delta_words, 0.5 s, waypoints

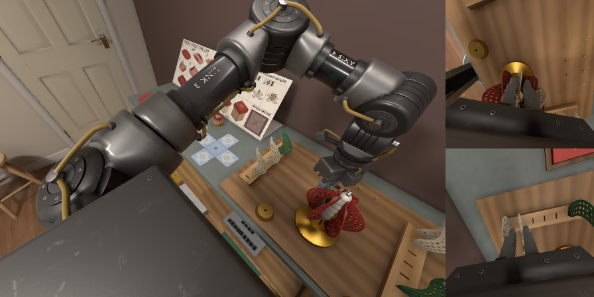R 591 441 125, 0 100 0, -75 0 -66, 16. L 295 435 259, 0 100 0, 98 0 20, 16. Base. Camera 594, 0 72 69, 100 0 0

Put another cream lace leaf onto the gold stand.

R right 0 L left 21 up 24 away 48 ccw 7 B500500500
